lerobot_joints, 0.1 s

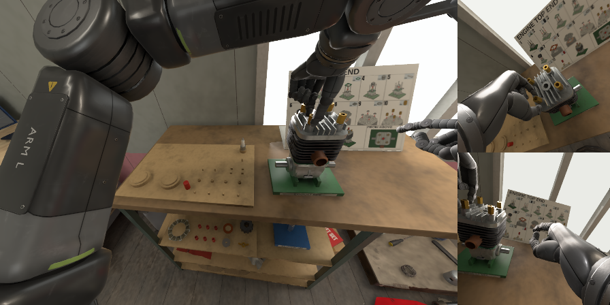R joints -18 117 37 122 -105 23 -110, 528 -193 179, 29 49 -82, 92 9 38, 0, tips 33 78 94, 29 110 121, 5 40 64, -10 38 59, -22 37 55. L joints 141 12 -98 84 92 -94 87, 527 9 244, 0 0 -100, -95 -32 0, 14, tips 14 -26 125, 15 -67 125, 6 -43 74, -10 -41 66, -22 -39 59. Torso joints 171. Base. Head 25 30. Camera 167 36 411, 68 37 -63, 41 -91 -8
{"right_j1.pos": -17.6, "right_j2.pos": 117.4, "right_j3.pos": 37.1, "right_j4.pos": 121.6, "right_j5.pos": -104.6, "right_j6.pos": 23.4, "right_j7.pos": -109.6, "right_grip.pos": 0, "right_thumb_x.pos": 32.6, "right_thumb_y.pos": 77.8, "right_thumb_z.pos": 94.4, "right_index_x.pos": 29.2, "right_index_y.pos": 109.7, "right_index_z.pos": 121.1, "right_middle_x.pos": 5.3, "right_middle_y.pos": 39.8, "right_middle_z.pos": 64.4, "right_ring_x.pos": -9.9, "right_ring_y.pos": 38.0, "right_ring_z.pos": 58.8, "right_little_x.pos": -21.9, "right_little_y.pos": 37.0, "right_little_z.pos": 55.0, "left_j1.pos": 140.9, "left_j2.pos": 11.9, "left_j3.pos": -98.0, "left_j4.pos": 84.1, "left_j5.pos": 92.0, "left_j6.pos": -94.1, "left_j7.pos": 86.6, "left_grip.pos": 15, "left_thumb_x.pos": 14.5, "left_thumb_y.pos": -26.0, "left_thumb_z.pos": 124.5, "left_index_x.pos": 15.2, "left_index_y.pos": -66.9, "left_index_z.pos": 125.4, "left_middle_x.pos": 6.1, "left_middle_y.pos": -43.3, "left_middle_z.pos": 74.3, "left_ring_x.pos": -10.0, "left_ring_y.pos": -40.6, "left_ring_z.pos": 65.5, "left_little_x.pos": -21.6, "left_little_y.pos": -39.3, "left_little_z.pos": 59.5, "t1.pos": 170.9, "forward.pos": 0.0, "left.pos": 0.0, "turn_left.pos": 0.0, "pan.pos": 25.0, "tilt.pos": 30.1}

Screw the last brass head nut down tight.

{"right_j1.pos": -17.5, "right_j2.pos": 117.4, "right_j3.pos": 37.1, "right_j4.pos": 121.6, "right_j5.pos": -104.5, "right_j6.pos": 23.4, "right_j7.pos": -109.6, "right_grip.pos": 0, "right_thumb_x.pos": 32.5, "right_thumb_y.pos": 78.4, "right_thumb_z.pos": 94.1, "right_index_x.pos": 29.2, "right_index_y.pos": 109.5, "right_index_z.pos": 121.2, "right_middle_x.pos": 5.4, "right_middle_y.pos": 39.8, "right_middle_z.pos": 64.3, "right_ring_x.pos": -9.9, "right_ring_y.pos": 37.3, "right_ring_z.pos": 58.8, "right_little_x.pos": -21.5, "right_little_y.pos": 37.2, "right_little_z.pos": 55.2, "left_j1.pos": 140.9, "left_j2.pos": 11.5, "left_j3.pos": -98.3, "left_j4.pos": 84.0, "left_j5.pos": 91.9, "left_j6.pos": -94.6, "left_j7.pos": 87.9, "left_grip.pos": 15, "left_thumb_x.pos": 14.7, "left_thumb_y.pos": -25.9, "left_thumb_z.pos": 124.5, "left_index_x.pos": 15.0, "left_index_y.pos": -66.2, "left_index_z.pos": 125.3, "left_middle_x.pos": 6.0, "left_middle_y.pos": -44.0, "left_middle_z.pos": 73.9, "left_ring_x.pos": -10.1, "left_ring_y.pos": -40.5, "left_ring_z.pos": 65.0, "left_little_x.pos": -20.9, "left_little_y.pos": -39.3, "left_little_z.pos": 58.9, "t1.pos": 170.8, "forward.pos": 0.0, "left.pos": 0.0, "turn_left.pos": 0.0, "pan.pos": 24.9, "tilt.pos": 30.1}
